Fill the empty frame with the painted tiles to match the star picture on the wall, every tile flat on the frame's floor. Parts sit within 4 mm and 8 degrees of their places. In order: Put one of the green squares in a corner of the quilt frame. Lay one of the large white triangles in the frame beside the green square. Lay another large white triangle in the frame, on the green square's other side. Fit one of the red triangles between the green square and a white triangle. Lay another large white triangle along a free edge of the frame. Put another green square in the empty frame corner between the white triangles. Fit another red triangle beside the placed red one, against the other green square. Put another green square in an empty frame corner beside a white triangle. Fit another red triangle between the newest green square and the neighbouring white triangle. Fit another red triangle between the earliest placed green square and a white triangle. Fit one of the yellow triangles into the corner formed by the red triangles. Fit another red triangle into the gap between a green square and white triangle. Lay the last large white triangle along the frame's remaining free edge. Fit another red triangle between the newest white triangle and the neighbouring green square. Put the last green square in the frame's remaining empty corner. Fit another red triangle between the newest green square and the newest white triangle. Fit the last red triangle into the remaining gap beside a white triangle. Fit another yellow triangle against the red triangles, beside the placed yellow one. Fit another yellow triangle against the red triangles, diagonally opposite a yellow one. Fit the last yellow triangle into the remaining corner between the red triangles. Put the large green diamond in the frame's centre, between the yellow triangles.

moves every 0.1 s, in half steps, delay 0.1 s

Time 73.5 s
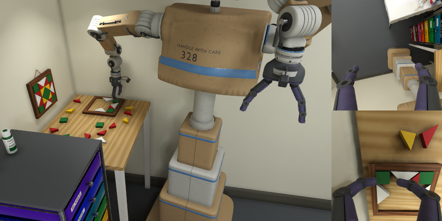C531 R432697606500600501478501402040t500471630i500528631e421583576 L571591398500600500407500537126t500575646i500426647e613520432

R563500418497522499500
R565506417499524498500
R561518419500522500500
R551522433500518500500
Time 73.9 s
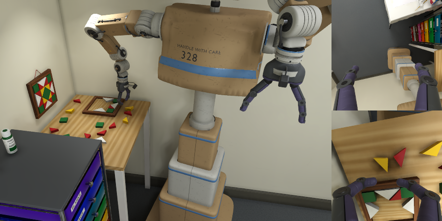C531 R445698588500600500462500407040t500471630i500528631e419581573 L571591398500600500407500537126t500575646i500426647e613520432

R536516457499512498500
R521508477499508498500
R511502491
hold
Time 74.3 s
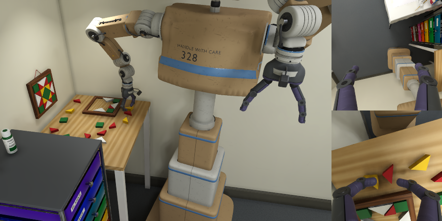C531 R451702580500600500455500411040t500471630i500528631e420585573 L571591398500600500407500537126t500575646i500426647e613520432

hold
hold
R500506500t500504500i500498499
R501516497t500506499i500494498
R501520497t500502499i500498499
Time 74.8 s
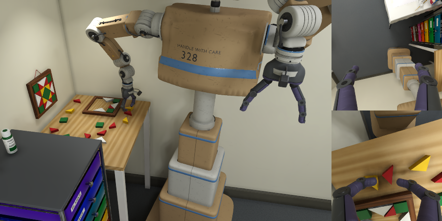C531 R451703580500600500455500411039t500472630i500528631e420586573 L571591398500600500407500537126t500575646i500426647e613520432

R502520499t500502499i500496499
R502514499t500501501i500498501
R502508499t500499500i500498500
Rt500498501i500500501e498504494
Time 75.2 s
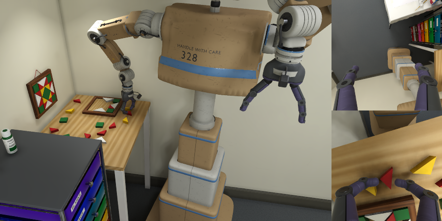C531 R451707579500600500455500411031t500476630i500523630e422589574 L571591398500600500407500537126t500575646i500426647e613520432

R503500501t500501500
Rt500501500
hold
Rt500505500i500495500
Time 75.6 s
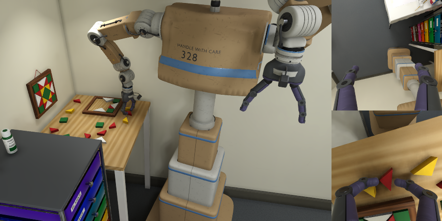C531 R451708579500600500455500411031t500476630i500523631e422590573 L571591398500600500407500537126t500575646i500426647e613520432

hold
Ri500495500
Rt500502500i500495500
Rt500499500i500499500
Rt500499499i500497498
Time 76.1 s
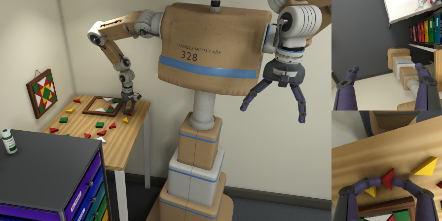C531 R451708579500600500455500411022t500480630i500518631e422589573 L571591398500600500407500537126t500575646i500426647e613520432

Rt500502498i500494497
Rt500506498i500491496
R503494501t500506498
R503484501
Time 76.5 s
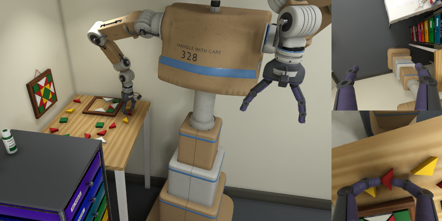C531 R451708579500600500455500411022t500480630i500517630e422589573 L571591398500600500407500537126t500575646i500426647e613520432

R499472503t500506497
R492458510500490500500
R482452519500476500500
R463462539500454500500
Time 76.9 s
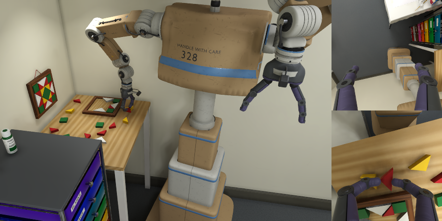C531 R449701580500600500460500409021t500480630i500517631e420585573 L571591398500600500407500537126t500575646i500426647e613520432

R444476554498432501500
R435488565498420501500
R430496568500414500500
R431504567500418500500
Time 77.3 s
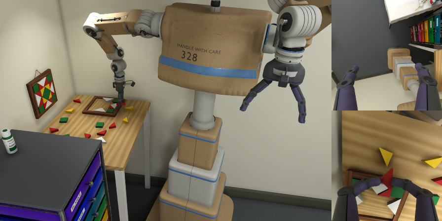C531 R437697592500600500509500400021t500480630i500517631e418579571 L571591398500600500407500537126t500575646i500426647e613520432

R437510561500424500500
R455510544501442502500
R471508529501464502500
R488504515501484502500
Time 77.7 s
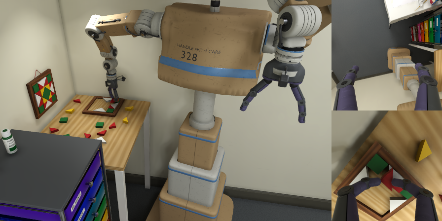C531 R425700603501600500555499416021t500480630i500517631e420582573 L571591398500600500407500537126t500575646i500426647e614520432

hold
R503498501501500502500
hold
hold
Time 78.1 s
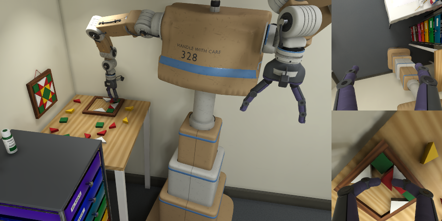C531 R424700604500600500559500419021t500480630i500517631e420583574 L571591398500600500407500537126t500575646i500426647e614520431

R503500501
R506504501
R506506501
R503506501
R501506502
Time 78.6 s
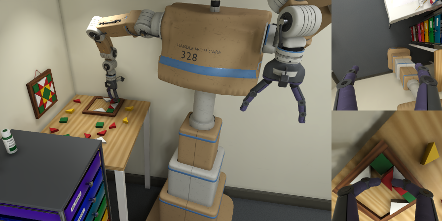C531 R424701604500600500558500419021t500480630i500517631e421584574 L571591398500600500407500537126t500575646i500426647e614520431

R503508501
R506510501
R506510501
R506508501
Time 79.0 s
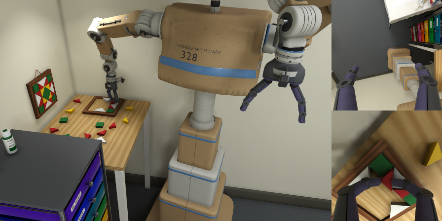C531 R424704604500600500558500419021t500480630i500517631e422586575 L571591398500600500407500537126t500575646i500426647e614520431

R506504501
hold
hold
hold
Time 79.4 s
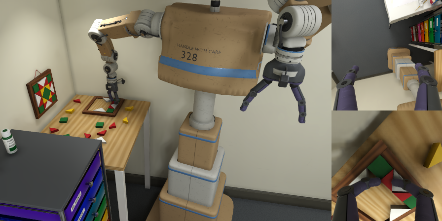C531 R425705604500600500558500419021t500480630i500518631e422587575 L571591398500600500407500537126t500575646i500426647e614520431

Rt500503498i500496498
Rt500499500i500499500
Rt500498500i500502500
Rt500495500i500505500
Rt500490501i500511500
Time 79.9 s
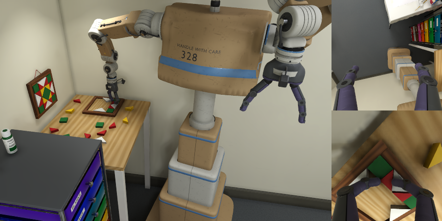C531 R425705604500600500558500419023t500478630i500518631e422587575 L571591398500600500407500537126t500575646i500426647e614520431

Rt500493500
hold
hold
hold
hold
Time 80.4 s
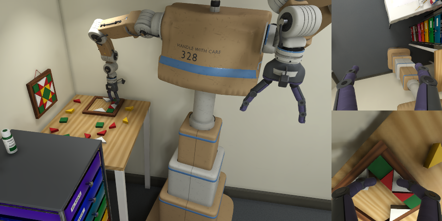C531 R425705604500600500558500419042t500470630i500528631e422587575 L571591398500600500407500537126t500575646i500426647e613520432

R501490502
R501478502
R508466494500496500500
R521458484498488501500
R541464468500472500500
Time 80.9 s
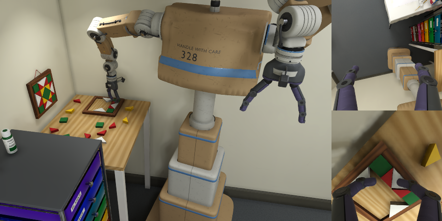C531 R425701603500600500559500419042t500470630i500528631e421584574 L571591398500600500407500537126t500575646i500426647e613520432

R567480446499452498500
R585494429499438498500
R590500426500436500500
R578502437500444500500
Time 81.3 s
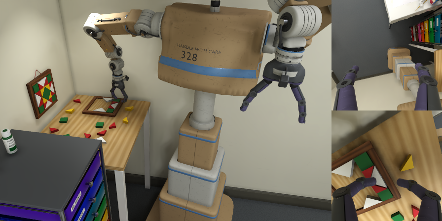C531 R438697593500600500581500441042t500470630i500528631e418580572 L571591398500600500407500537126t500575646i500426647e614520431

R552506456499460498500
R531506477499478498500
R515502490
hold
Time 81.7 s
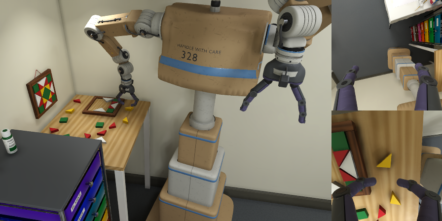C531 R450698583500600500595500469042t500470630i500528631e419583572 L571591398500600500407500537126t500575646i500426647e613520432

hold
hold
B500498504
B501493517
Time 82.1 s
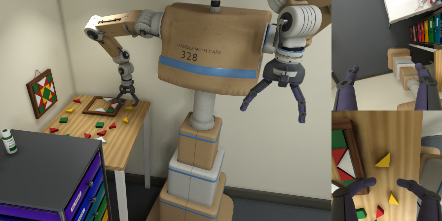C531 R450698582500600500595500469042t500470630i500528631e419583572 L571591398500600500407500537126t500575646i500426647e613520432

B502487534
B502481549
B503476560
B503473566
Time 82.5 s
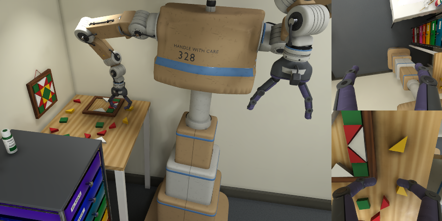C531 R437698573500600500598500480042t500470630i500528631e410583562 L578591403500600500404500526126t500575646i500426647e616520439

B503473567
B503476561
R504498502 B503481549
B502486534
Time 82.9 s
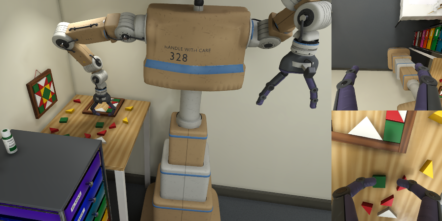C531 R418699553500600500600500498042t500470630i500528631e393583537 L587590412500600500400500508126t500575646i500426647e619520455

B501493516
hold
hold
hold
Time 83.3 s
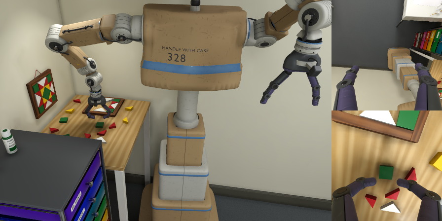C531 R414699548500600500600500503042t500470630i500528631e389583528 L590591415500600500400500504126t500575646i500426647e619520461

hold
hold
hold
hold
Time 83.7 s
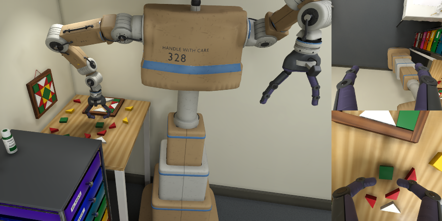C531 R414699548500600500600500502042t500470630i500528631e389583528 L590591415500600500400500504126t500575646i500426647e619520460

hold
R501512502500504500500
R498528501498510501500
R500538500
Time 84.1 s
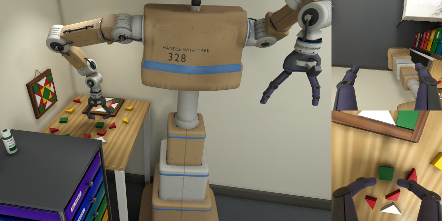C531 R414701548500600500600500500042t500470630i500528631e389584529 L590591415500600500400500504126t500575646i500426647e619520460

R501536502500504500500
R503526501
R503516501
hold
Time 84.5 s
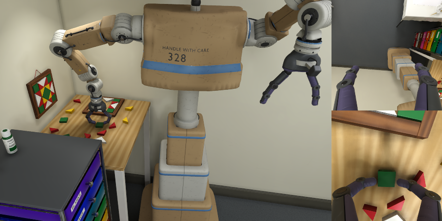C531 R414708548500600500600500497042t500470630i500528631e391589531 L590591415500600500400500504126t500575646i500426647e619520460

hold
hold
Rt500507500i500495500
hold
R501498502i500495500
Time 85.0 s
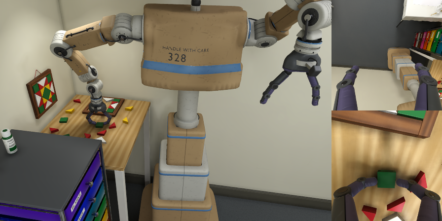C531 R414708548500600500600500497036t500474630i500526631e391590531 L590591415500600500400500504126t500575646i500426647e619520460

Rt500500499i500498500
Rt500499499i500496499
Rt500501498i500493497
Rt500504498i500492496
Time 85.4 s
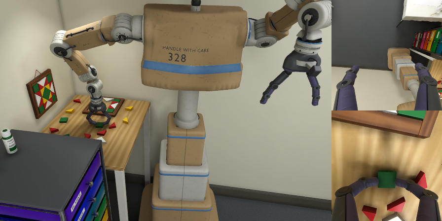C531 R414708548500600500600500497033t500475630i500524631e391590531 L590591415500600500400500504126t500575646i500426647e619520460

hold
R502490503t500506498i500492497
R502478503500502500500
R498464508
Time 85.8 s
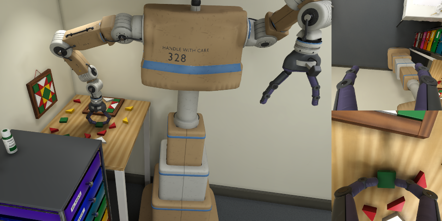C531 R414707548500600500600500497033t500474630i500524630e391590531 L590591415500600500400500504126t500575646i500426647e619520460

R492454520500502500500
R481456544500504500500
R466468573498508501500
R455482592498510501500
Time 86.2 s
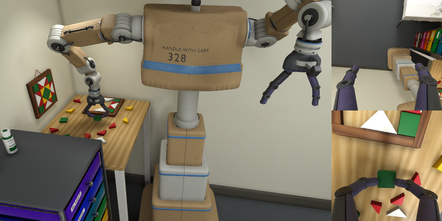C531 R410699555500600501600500494033t500474630i500524631e389584530 L590591414500600500400500504126t500575646i500426647e619520460

R450492602498510501500
R448500606500510500500
R452506601500508500500
R461510583499508503500
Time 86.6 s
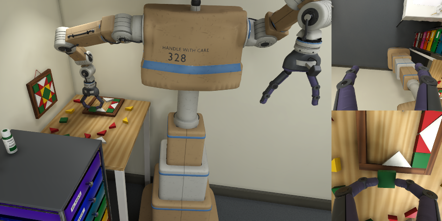C531 R399698576501600500599499487033t500475630i500524631e392588538 L590591415500600500400500504126t500575646i500426647e619520460

R474510558
R487506530
R496502512501502502500
hold
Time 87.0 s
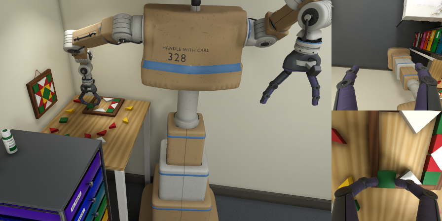C531 R394701586500600500599500484033t500475630i500524631e398593547 L590591415500600500400500504126t500575646i500426647e619520460

hold
hold
hold
R501502502
R501508502
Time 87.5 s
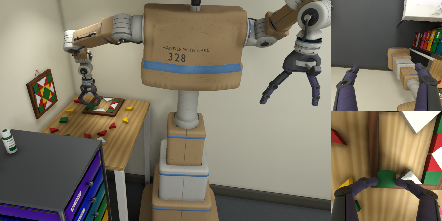C531 R394701586500600500599500483033t500475630i500524631e398593548 L590591415500600500400500504126t500575646i500426647e619520460

R503510501
R503510501
R501512502
R501512502
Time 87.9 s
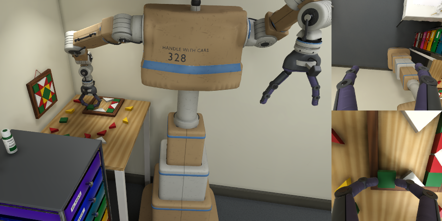C531 R394703586500600500599500483033t500475630i500524631e399594548 L590591415500600500400500504126t500575646i500426647e619520460

R501510502
R500506500
R499502498
R500500500
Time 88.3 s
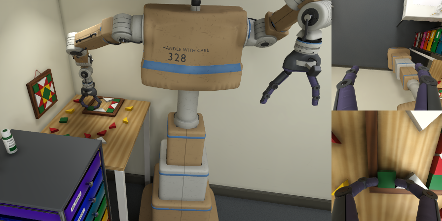C531 R394706586500600500599500484033t500475630i500524631e400596549 L590591415500600500400500504126t500575646i500426647e619520460

R500500500
hold
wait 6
Rt500503499i500496499
Rt500500499i500499500
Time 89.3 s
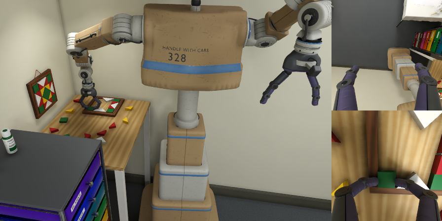C531 R393706586500600500599500483033t500474630i500524631e400596549 L590591415500600500400500504126t500575646i500426647e619520460

Rt500498500i500502500
R502496499t500496500i500504500
R502486499
R500472500t500498500i500503500
R493458490500498500500
R483452471500492500500
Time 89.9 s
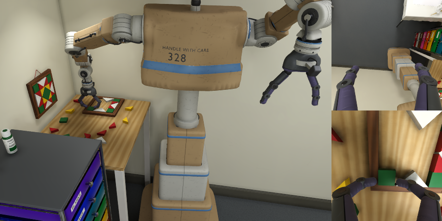C531 R393704585500600500599500483040t500471630i500527631e398594548 L590591415500600500400500504126t500575646i500426647e619520460

R465466439499486498500t500501500
R447486413499480498500
R436496396500478500500
R433496388500476500500
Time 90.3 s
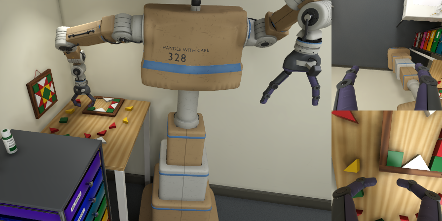C531 R386697573500600500600500493041t500471630i500528631e392586537 L590591415500600500400500504126t500575646i500426647e619520460

R432496387499474498500
R433498388500474500500
R431498388500474500500
R431496385500476500500
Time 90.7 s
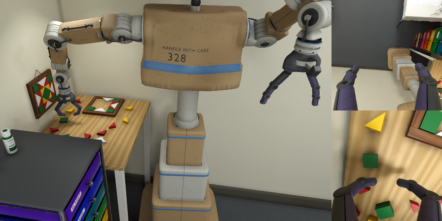C531 R372698549500600500599500511040t500472630i500528631e388579526 L590591415500600500400500504126t500575646i500426647e619520460

R430496386500476500500
R432500389501474502500
R433512391501474502500
R439520401503478501500
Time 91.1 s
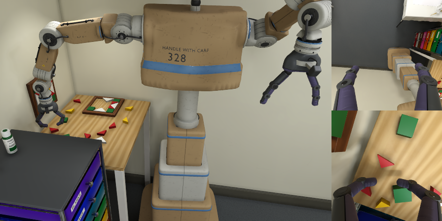C531 R357698524500600499595500530040t500472630i500528631e387578521 L590591415500600500400500504126t500575646i500426647e619520460

R460518428502486499500
R477512455500492500500
R492504481
R499500496
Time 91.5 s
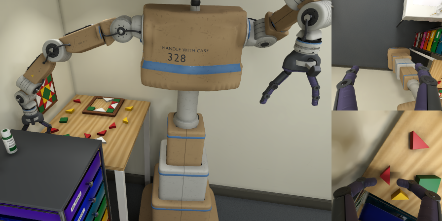C531 R347702508501600500591499541040t500472630i500528631e391593515 L590591414500600500400500504126t500575646i500426647e619520460

R502498503501498502500
hold
hold
hold
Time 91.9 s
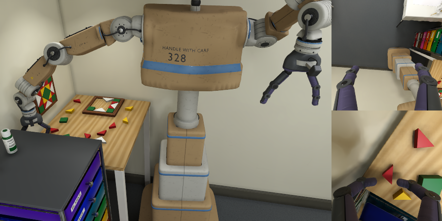C531 R346702507500600500591500542040t500472630i500528631e391595514 L590591415500600500400500504126t500575646i500426647e619520461

hold
R505494504
hold
hold
hold
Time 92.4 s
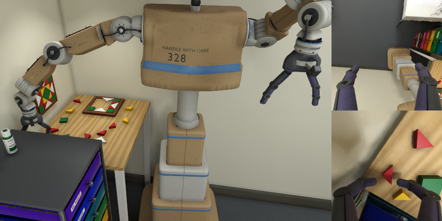C531 R346702507500600500591500542040t500472630i500528631e391594514 L590591415500600500400500504126t500575646i500426647e619520461

R504504502t500501500i500498500
R505514504t500503499i500495498
R505520504t500501500i500499500
R502518503t500503499i500496499
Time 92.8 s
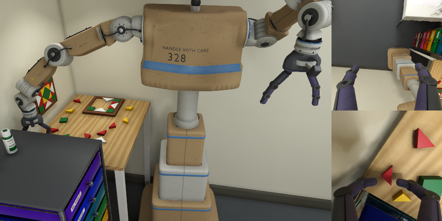C531 R347704507501600500591499542037t500473630i500526630e392597514 L590591415500600500400500504126t500575646i500426647e619520461

R502512503t500503501i500498501
R504506502t500501500i500498500
Rt500501501
R503498501t500501499i500497499
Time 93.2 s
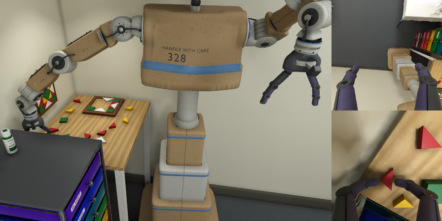C531 R347707508501600500591499542032t500476630i500524630e395603511 L590591415500600500400500504126t500575646i500426647e619520461

Rt500499500i500500501
Rt500501499i500497499
Rt500504501i500496501
Ri500495500
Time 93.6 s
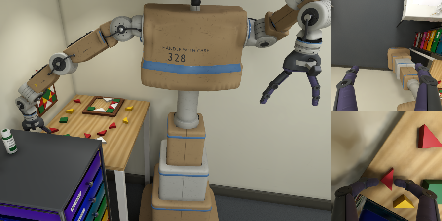C531 R347708507500600500591500542031t500476630i500522630e396604511 L590591415500600500400500504126t500575646i500426647e619520461

Rt500504501i500496501
Rt500503500i500495500
Rt500500499i500498500
Ri500497498
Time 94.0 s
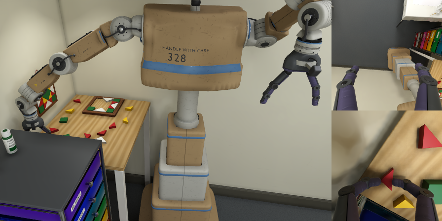C531 R347708507500600500591500542022t500480631i500518631e396604511 L590591415500600500400500504126t500575646i500426647e619520461

Rt500502498i500494497
Rt500504498i500492496
R504494502
R505484504t500506497i500491496
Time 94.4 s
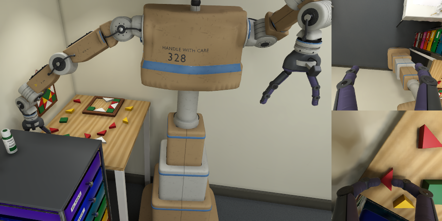C531 R347708507500600500591500542022t500479630i500517630e396604511 L590591415500600500400500504126t500575646i500426647e619520461

R504470507
R511456517500506500500
R523448531498514501500
R541456555498526501500
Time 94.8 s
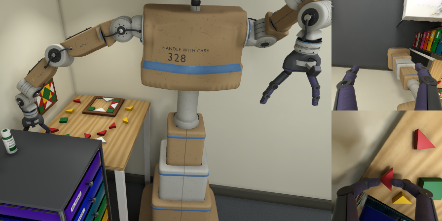C531 R347703509500600500592500540022t500479630i500517631e391594516 L590591415500600500400500504126t500575646i500426647e619520461

R559472578499538498500
R571486592499548498500
R576492604499552498500
R575496606499552498500
